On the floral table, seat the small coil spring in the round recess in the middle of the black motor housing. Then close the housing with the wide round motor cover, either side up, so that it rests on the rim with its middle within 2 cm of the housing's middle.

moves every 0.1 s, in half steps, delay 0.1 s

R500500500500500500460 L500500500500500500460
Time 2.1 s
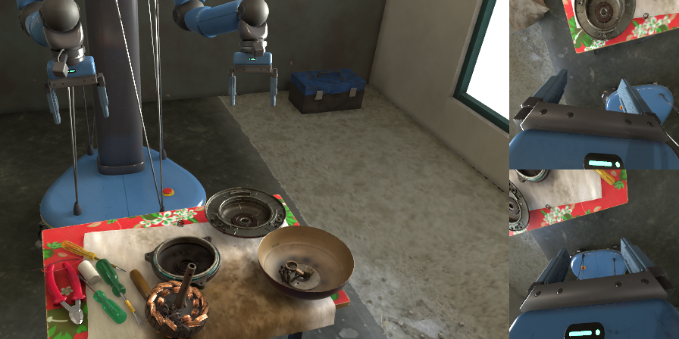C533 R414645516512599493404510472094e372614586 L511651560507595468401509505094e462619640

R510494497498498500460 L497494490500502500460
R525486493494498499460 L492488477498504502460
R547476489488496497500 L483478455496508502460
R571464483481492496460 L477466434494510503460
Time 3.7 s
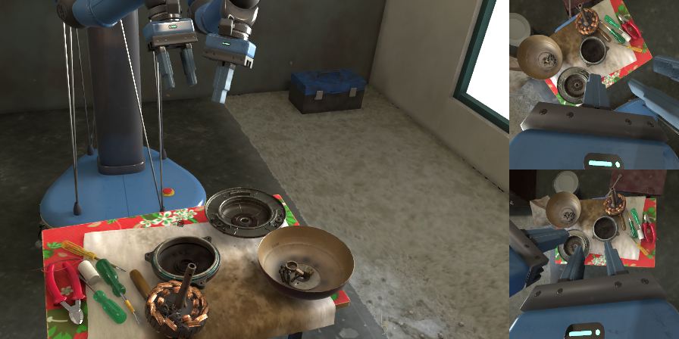C533 R473614502529582451414500449038e400601577 L490620499483588456408501539000e477605595

R500498500 L467454413490514505500
L467456415492514505500
L468456417492514505500
L470456419492514505500
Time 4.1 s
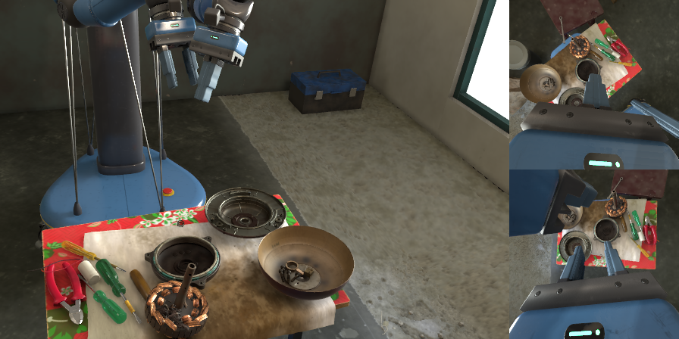C533 R473614502530582451414500449038e400601577 L482611479474585454413500549000e479593580

L475464432494512505500
L483476453494508503500
L491486475496504500500
hold
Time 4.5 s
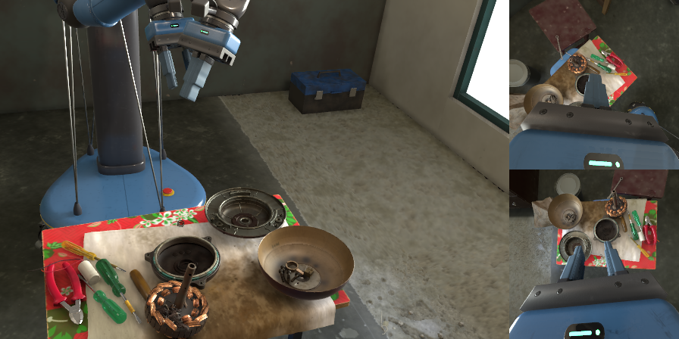C533 R473614502530582451414500449038e400601577 L478604466468582453417500556000e479581569

hold
hold
hold
R500502500 L500502500
R500508500e500508500 L500506500e502508500
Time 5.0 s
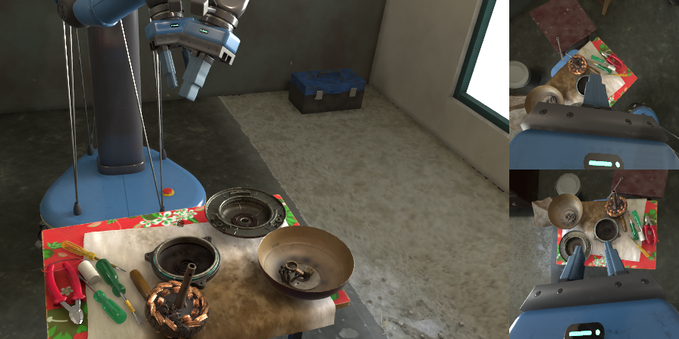C533 R473614502530582451414500449038e400601577 L478604466468582452417500556000e479580568

R500514500e500516500 L500514500e502516500
R500522500e500524500 L500522500e502524500
R500528500e500530500 L500528500e500530500
R500536500e500538500 L500536500e500538500
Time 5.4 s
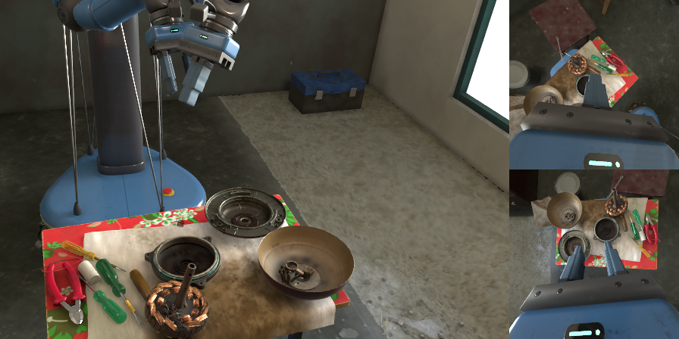C533 R473617502530582451414500449038e400604577 L478607466468582452417500556000e479583568

R500542500e500542500 L500542500e500542500
R500548502e498544502 L500548500e500544502
R500550502e496544504 L500550502e500544502
R500544500e498542502 L500544502e500542502
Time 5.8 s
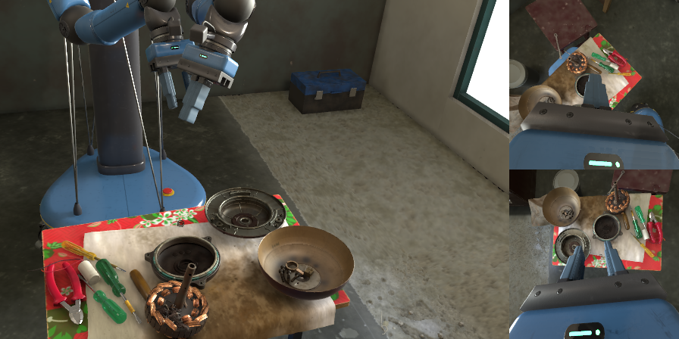C533 R473627502530582451414500449038e400613577 L478617465468582452417500556000e479592568

R500540500e500540500 L500542500e500540500
R500536500e500540500 L500538500e500540500
R500538500e500540500 L498538500e500540500
R500540500e500540500 L498538500e500540500
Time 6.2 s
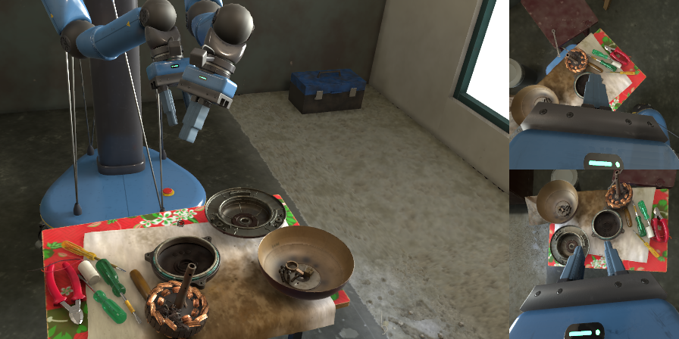C533 R473637502530582451414500449038e400622577 L478627466468582452417500556000e479601568

R500542500e500540500 L500540500e500540500
R500538500e500540500 L500540502e502540500
R498536500e500540500 L500538502e502540500
R498538500e500540500 L500538500e500540500
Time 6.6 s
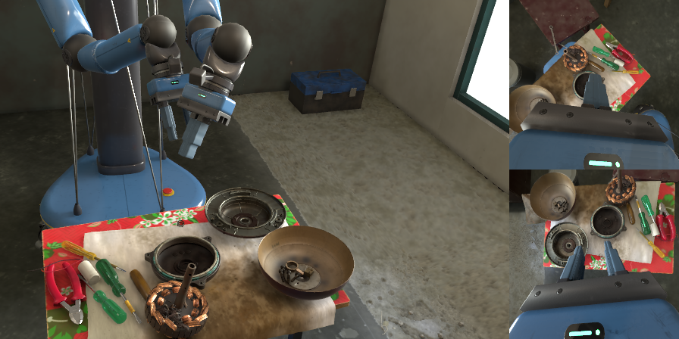C533 R473646502530582451414500449038e400631577 L478636466468582452417500556000e479610568

R500540502e500540500 L500538500e502540500
R500538502e502540500 L500538500e500540500
R500540500e500540500 L500540500e500540500
R500540500e500540500 L500540500e500540500
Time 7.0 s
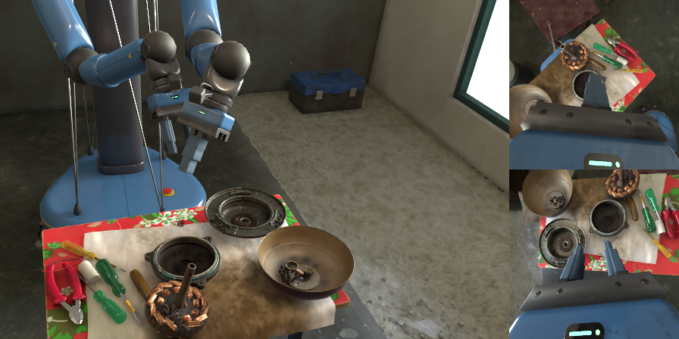C533 R473655502530582451414500449038e400640577 L478644466468582452417500556000e479619568

R500538500e500540500 L500538500e500540500
R500538500e500540500 L500540500e500540500
R500538500e500540500 L500538500e500540500
R500540500e500540500 L500540502e500540500
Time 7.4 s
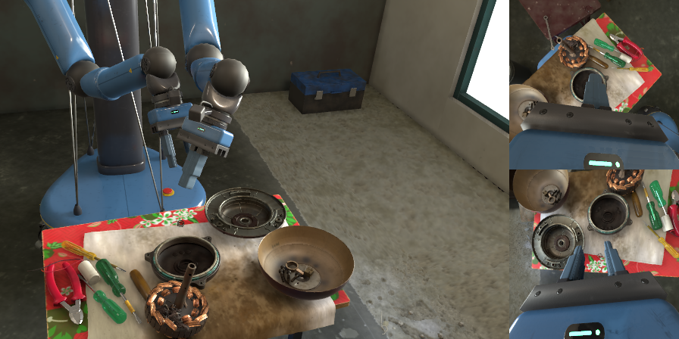C533 R473664502530582451414500449038e400649577 L478654465468582452417500556000e479628568

R500538500e500540500 L500538502e500540500
R500538500e500540500 L498538500e500540500
R500538502e500540500 L498538500e500540500
R500540502e500540500 L500538500e500540500
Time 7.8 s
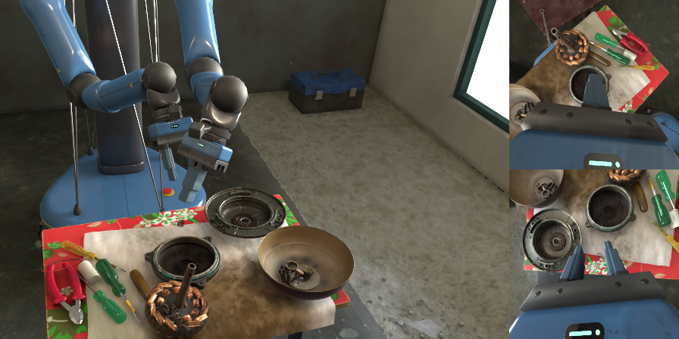C533 R473673502530582451414500449038e400658577 L478662466468582452417500556000e479637568

R500542500e500540500 L500540500e502540500
R500538500e500540500 L500540500e502540500
R498538500e500540500 L500540500e500540500
R500538500e500540500 L500538500e500540500
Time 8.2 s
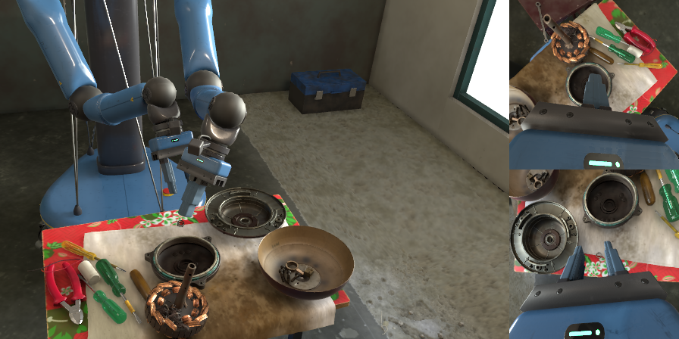C533 R473682502530582451414500449038e400667577 L478671466468582452417500556000e479646568

R500540500e500540500 L500538502e500540500
R500538500e500540500 L500538502e500540500
R500536500e500540500 L500536500e502538500
R500530500e502538498 L500530500e502536498
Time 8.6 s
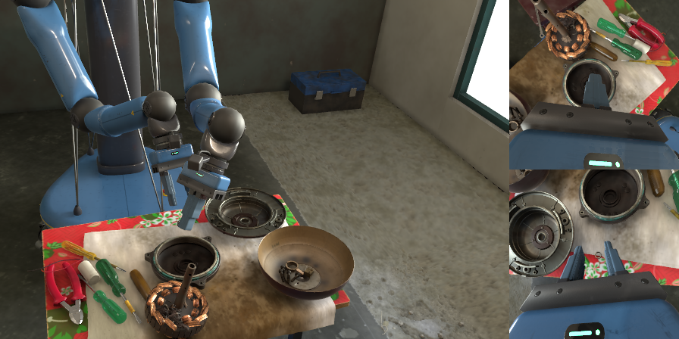C533 R473691502530582451414500449038e400676577 L478680466468582452417500556000e479655568

R500524500e504532498 L500524500e502532498
R500516502e502522500 L500516500e502522498
R500508502 L500508500
hold
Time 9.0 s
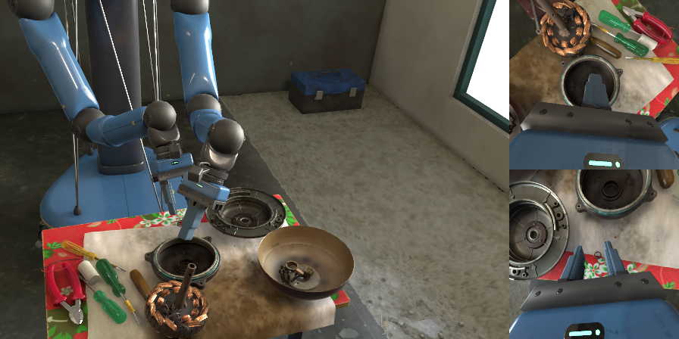C533 R473696502530582451414500449038e400683577 L478686466468582452417500556000e479662568

R498502500
hold
hold
hold
